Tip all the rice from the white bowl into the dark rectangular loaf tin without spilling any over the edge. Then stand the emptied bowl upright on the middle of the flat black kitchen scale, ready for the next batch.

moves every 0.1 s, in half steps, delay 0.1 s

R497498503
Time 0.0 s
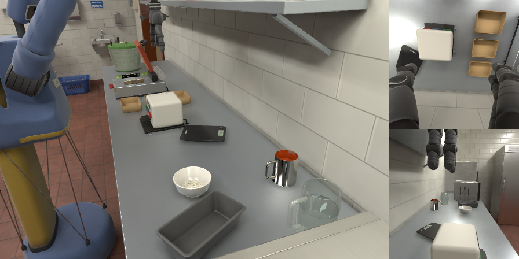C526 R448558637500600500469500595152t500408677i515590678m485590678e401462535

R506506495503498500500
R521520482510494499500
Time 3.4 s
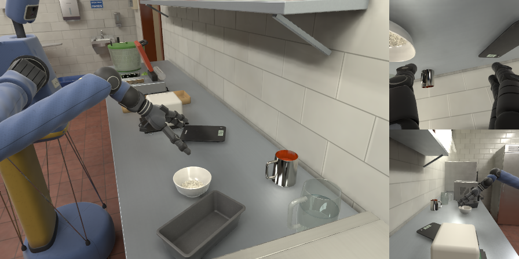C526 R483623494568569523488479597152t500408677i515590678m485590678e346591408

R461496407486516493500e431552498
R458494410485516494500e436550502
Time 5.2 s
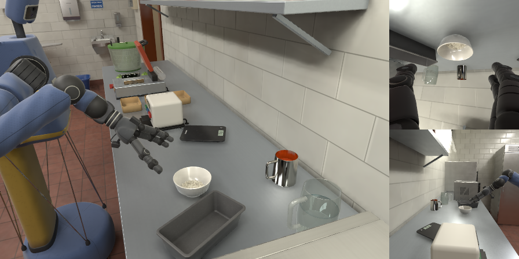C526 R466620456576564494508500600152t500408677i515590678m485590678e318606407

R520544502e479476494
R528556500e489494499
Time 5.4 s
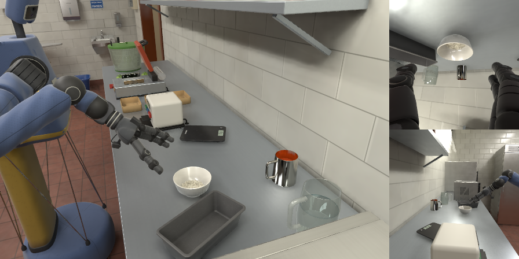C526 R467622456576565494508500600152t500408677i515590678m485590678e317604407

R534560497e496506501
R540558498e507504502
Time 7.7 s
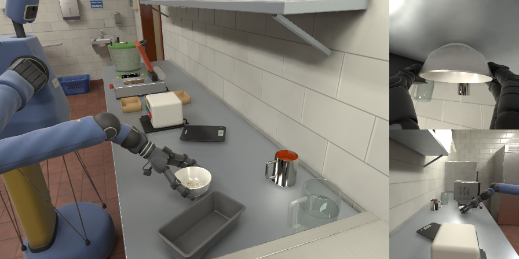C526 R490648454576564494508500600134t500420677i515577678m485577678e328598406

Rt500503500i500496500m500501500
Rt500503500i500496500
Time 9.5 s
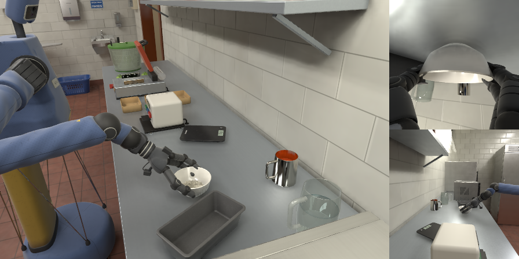C526 R490648454576564494508500600114t500434677i515566678m485574679e328598406

R498472501e497480500
R498462501e497468500
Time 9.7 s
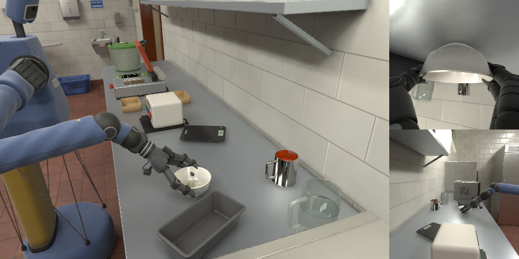C526 R490648454576565494508500600114t500434677i515566678m485574679e328598406

R496452501e497460500
R496442501e497456500
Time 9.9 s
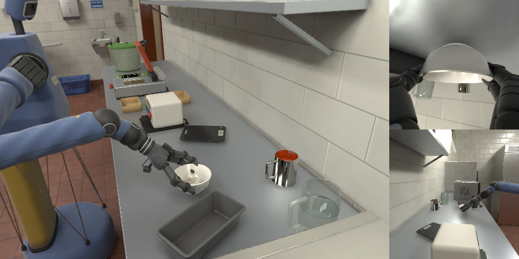C526 R490644454576564494508500600114t500434677i515566678m485574679e329594406

R496438501e499454498
R498448501e500460500
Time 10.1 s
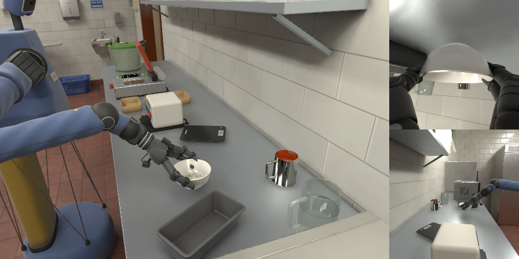C526 R490638454576564494508500600114t500434677i515566678m485574679e328589406

R498456501e498462501
R498456501e497460500
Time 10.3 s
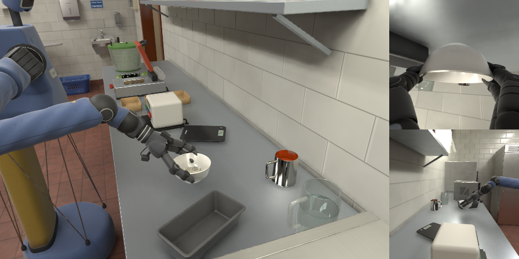C526 R490633454576564494508500600114t500434677i515566678m485574679e329584406

R496452501e497460500
R496454501e497464500
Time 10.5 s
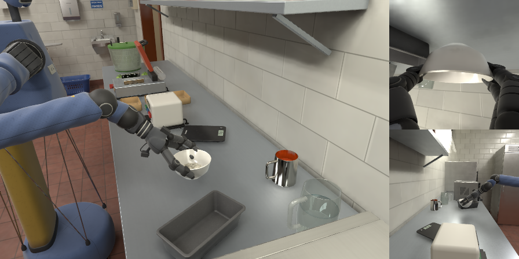C526 R490629454576564494508500600114t500434677i515566678m485574679e329580406

R497458503e497464500
R497458503e497462500
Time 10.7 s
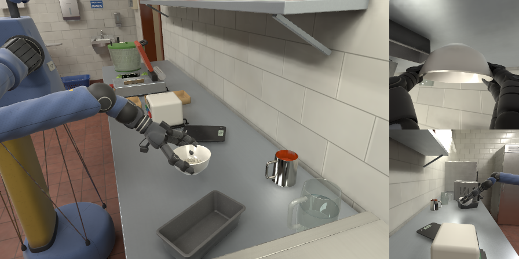C526 R490624454576564494508500600114t500434677i515566678m485574679e329575406

R497458503e497462500
R496456501e497464500
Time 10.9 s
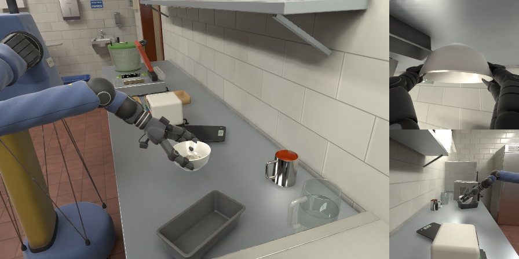C526 R490620454576564494508500600114t500434677i515566678m485574679e329571406

R496458501e497468500
R497462503e497470500
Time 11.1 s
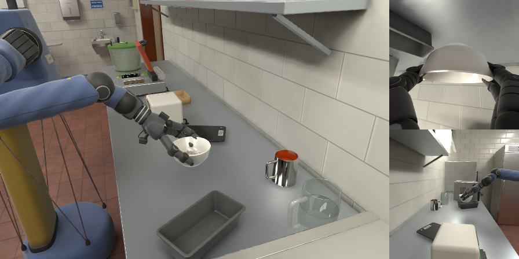C526 R490617454576564494508500600114t500434677i515566678m485574679e329567406

R498462501e497468500
R498460501e497466500
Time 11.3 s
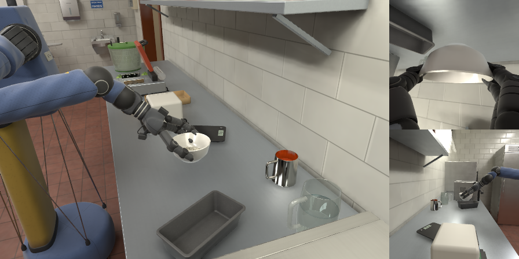C526 R490612454576564494508500600114t500434677i515566678m485574679e329563406

R497458503e496464501
R496456501e496462501
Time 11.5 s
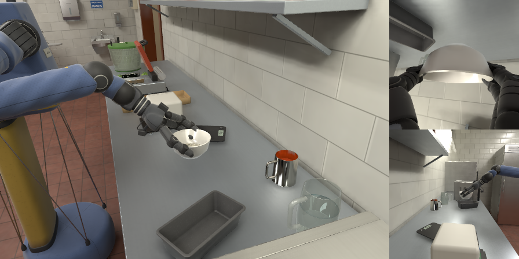C526 R490608454576564494508500600114t500434677i515566678m485574679e329559406

R496460501e494460500
R497472503e494470500
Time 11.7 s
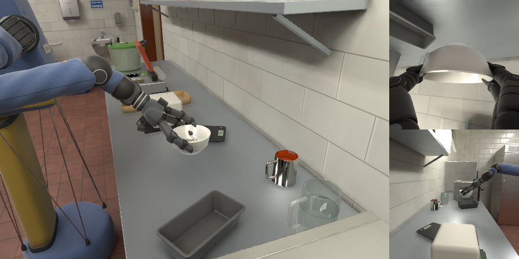C526 R490604454576564494508500600114t500434677i515566678m485574679e329555406

R497484503e497486500
hold
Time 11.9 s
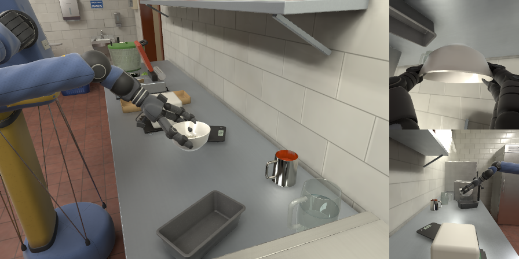C526 R490602454576565494508500600114t500434677i515566678m485574679e328551406

hold
hold
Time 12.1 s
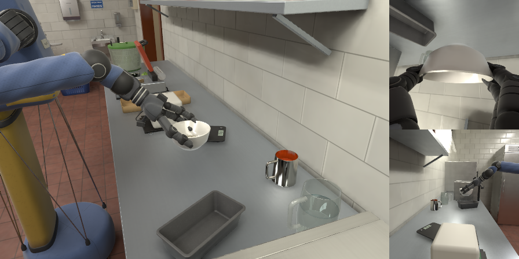C526 R490601454576565494508500600114t500434677i515566678m485574679e328551406

hold
R498494486500494500500
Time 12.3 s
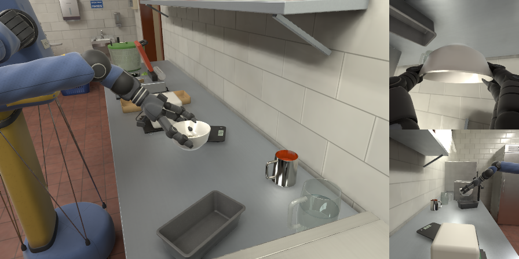C526 R490601454576564494508500600114t500434677i515566678m485574679e328551406

R500494469500484500500
R503496453500476500500e467520501
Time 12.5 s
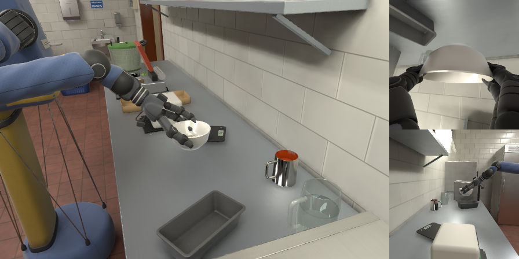C526 R490601453576565495506500600114t500434677i515566678m485574679e327551406

R505500441498472501500e476516502
R507504434495470507500e494500500
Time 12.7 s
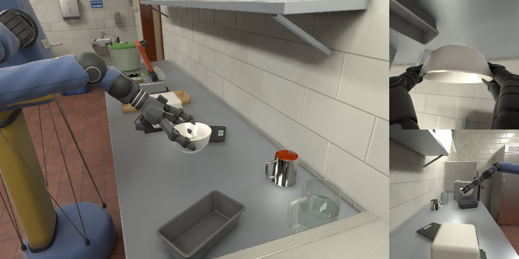C526 R491601448576565501498501600114t500434677i515566678m485574679e324553406

R509504433492468509500e513480497
R508506435489468512500e529472497
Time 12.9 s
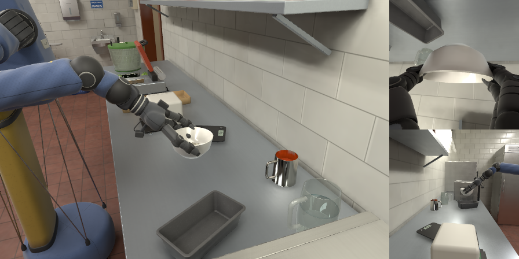C526 R492602441574567509486502599114t500434677i515566678m485574679e323553406

R508508435486470512500e540468498
R507510437483470511500e546462498
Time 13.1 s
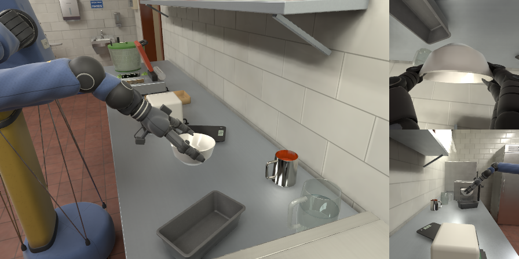C526 R493604434569570516473505596114t500434677i515566678m485574679e326550406

R508512438483470511500e552460500
R507512440483472511500e559462502
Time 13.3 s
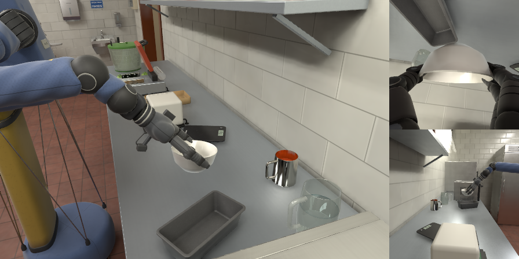C526 R494605428566573519465508593114t500434677i515566678m485574679e330546406

R508514441481472511500
R509514443479472510500
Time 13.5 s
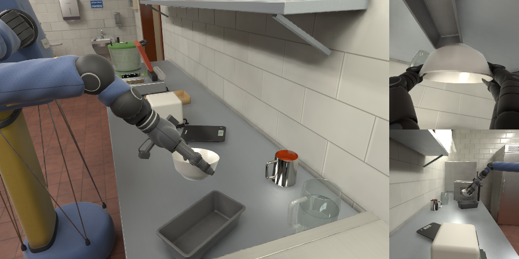C526 R495608420559578522451512586114t500434677i515566678m485574679e335543406

R508516444478472508500
R508516444477472506500
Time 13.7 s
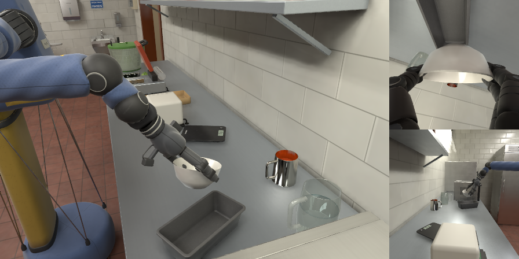C526 R496610413553581523441516579114t500434677i515566678m485574679e341538406

R506516445477474506500
R506514445475474505500
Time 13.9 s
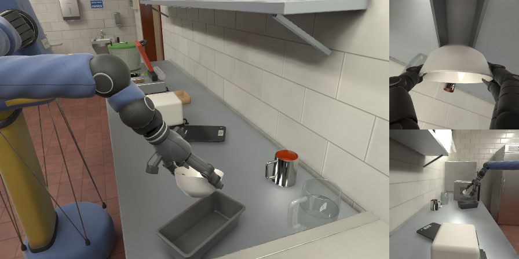C526 R497613406549584522432521570114t500434677i515566678m485574679e347534407

R506514445474474503500
R506516445474474503500
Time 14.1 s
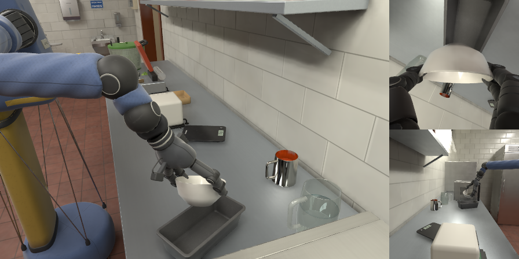C526 R498615402546587521426524563114t500434677i515566678m485574679e352531408

R506516448474474501500
R506514451474474501500
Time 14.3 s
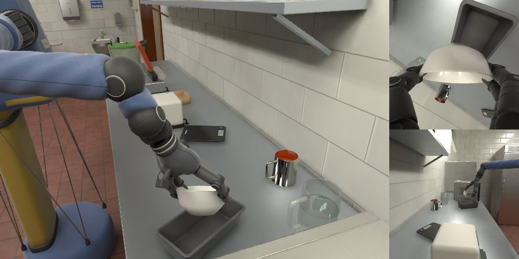C526 R499618394542589516418529550114t500434677i515566678m485574679e357529410

R503510453476478499500
R502506465480482498500
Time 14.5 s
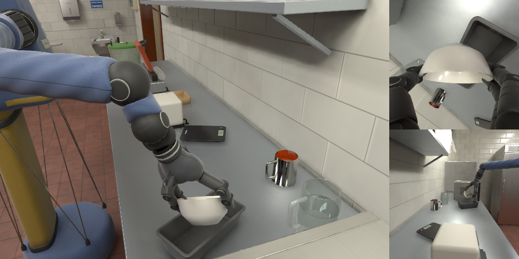C526 R500620388540591513414533538114t500434677i515566678m485574679e361528411

R498504473485488497500
R497498487492494499500
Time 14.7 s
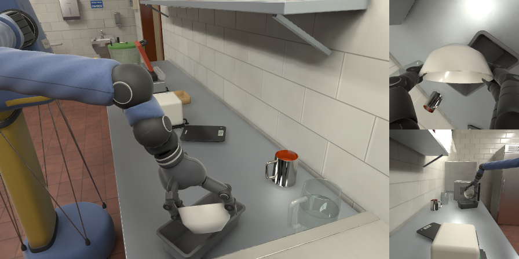C526 R500621383540591509411536529114t500434677i515566678m485574679e362527412

R497496497
hold
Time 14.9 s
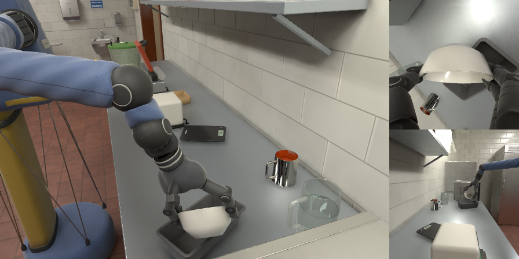C526 R500622381540591507411537525114t500434677i515566678m485574679e363527412

R497494503
hold
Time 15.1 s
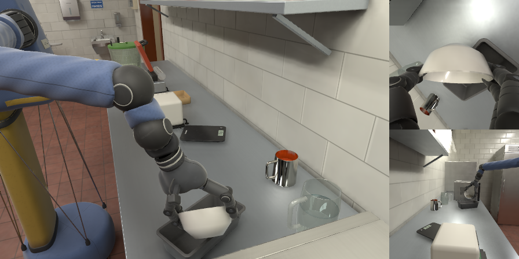C526 R501622381540591507411537525114t500434677i515566678m485574679e363527412

R497494503499500498500
R497494503
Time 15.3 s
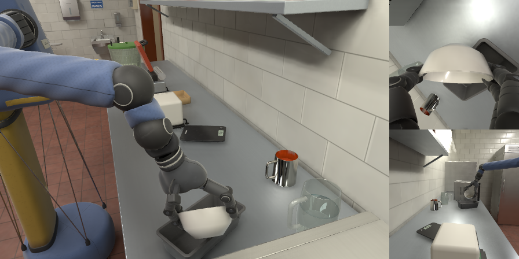C526 R501622381540591507411537525114t500434677i515566678m485574679e363527412

hold
hold
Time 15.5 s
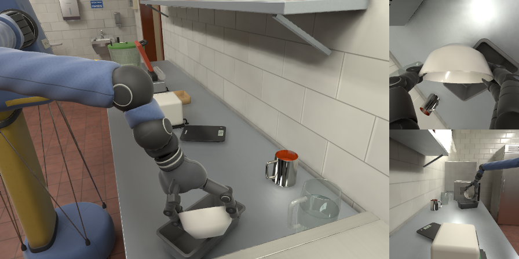C526 R501622381540591507411537525114t500434677i515566678m485574679e363527412

hold
hold
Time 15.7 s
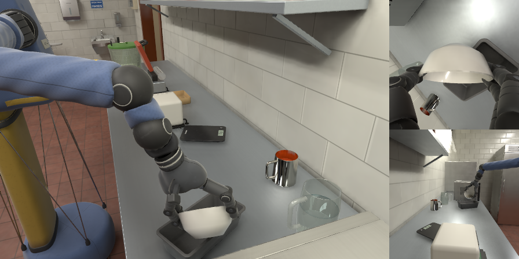C526 R501622381540591507411538525114t500434677i515566678m485574679e363527412

R495496507489500499500m500482501
R496498511476500497500
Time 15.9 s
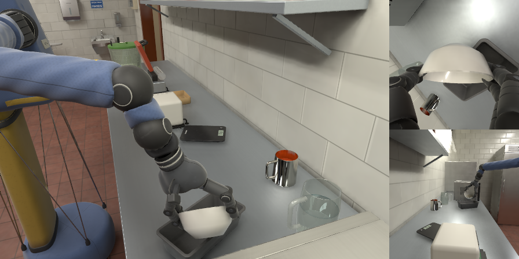C526 R501622381540591507411538525114t500434677i515566678m485574679e363527412

R499498517468500496500
R500498518464500494500
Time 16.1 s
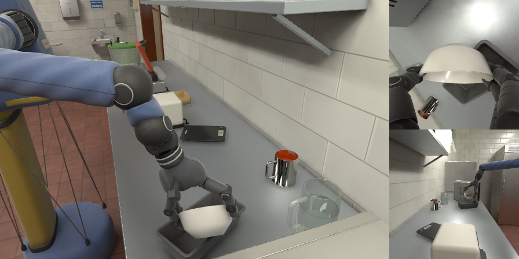C526 R501622382541591499411540522114t500434677i515566678m485574678e360528411

R502498522464500494500e489512499
R498500520464500494500
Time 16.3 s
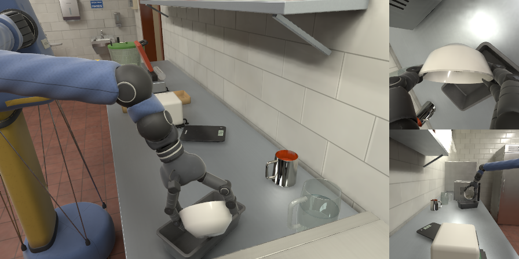C526 R501623383543589487412545516114t500434677i515566678m485574678e357529410

R498496520466500494500
R494494518471500496500
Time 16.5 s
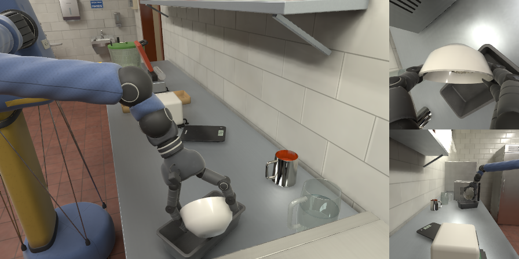C526 R502623385544587478413547511114t500434677i515566678m485574678e355531409

R494490518475500495500
R494490518475500495500
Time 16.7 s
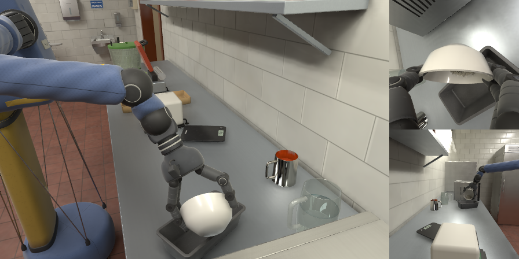C526 R502623386546582466413550504114t500434677i515566678m485574678e354531409

R494490515476500497500
R494492515476500497500t500521501m500480502
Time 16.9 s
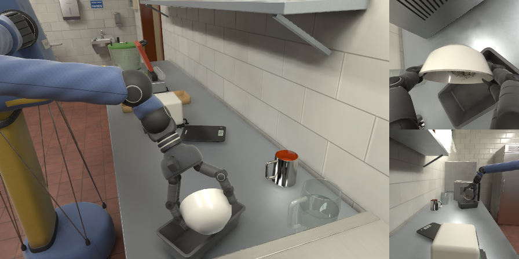C526 R501622388547579460414552500114t500434677i515566678m485574678e354531409

R496492517478500495500
R496492517478500495500
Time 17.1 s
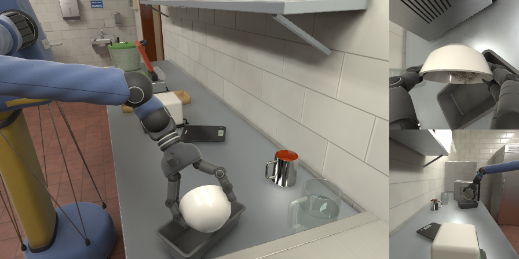C526 R501622389548573452415552495114t500434677i515566678m485574678e354531409

R494492515476500497500
R494494515476502497500
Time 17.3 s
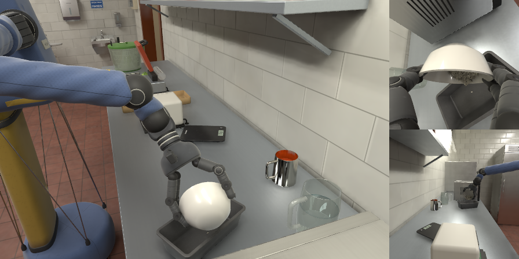C526 R501621391549568446416553490114t500434677i515566678m485574678e354530409

R495494519478500495500
R495494519478500495500
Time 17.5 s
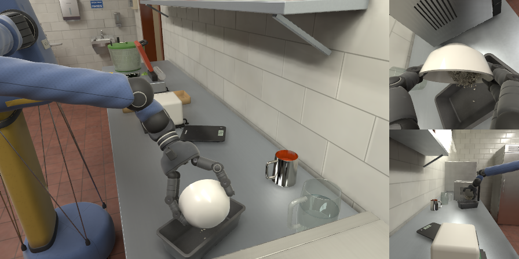C526 R501621392550563440416553486114t500434677i515566678m485574678e356530409

R493496519476500497500
R494498521476500497500
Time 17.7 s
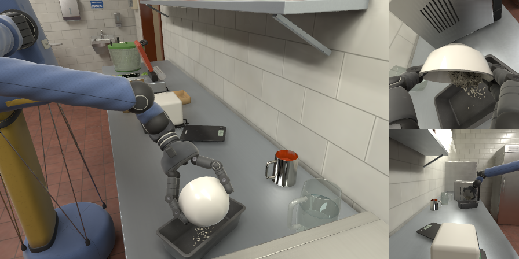C526 R501621393551558436417553482114t500434677i515566678m485574678e357530410

R495498522476500497500
R494498521476500497500
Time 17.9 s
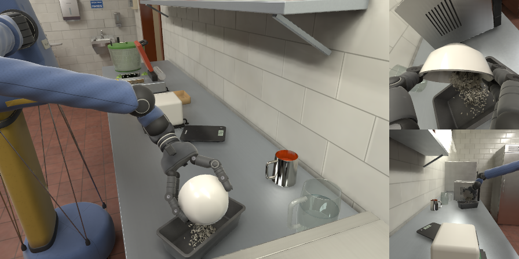C526 R500621395552550431418552476114t500434677i515566678m485574678e359530410

R494498521476502497500
R494500521476502497500
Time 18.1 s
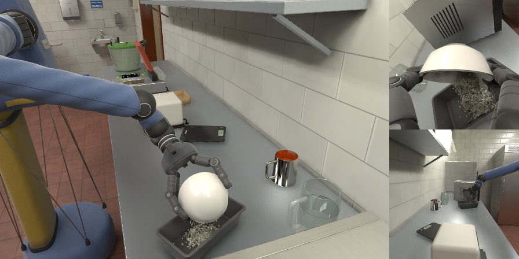C526 R500621397552543426418550472114t500434677i515566678m485574678e362530411

R497500524475500495500
R494500521475500495500
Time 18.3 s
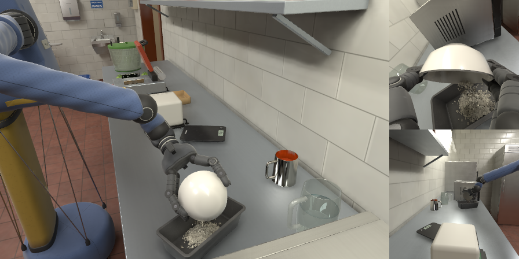C526 R500621399552538424419549469114t500434677i515566678m485574678e365530413

R496500517479500497500
R496500514485500497500
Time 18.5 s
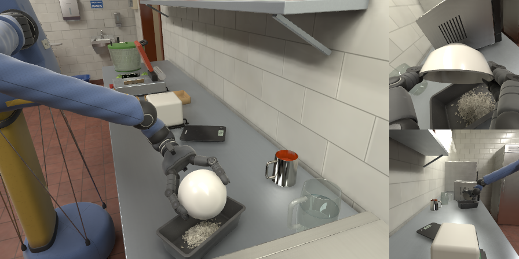C526 R499621401553530420419547465114t500434677i515566678m485574678e367530414

hold
hold
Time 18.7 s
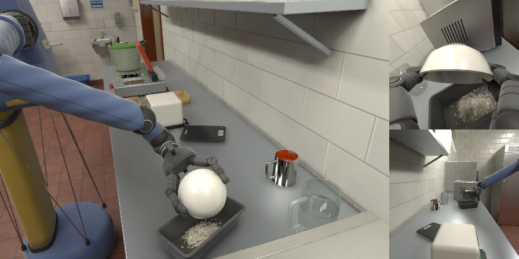C526 R499621402553523418420545461114t500434677i515566678m485574678e369530414

hold
hold
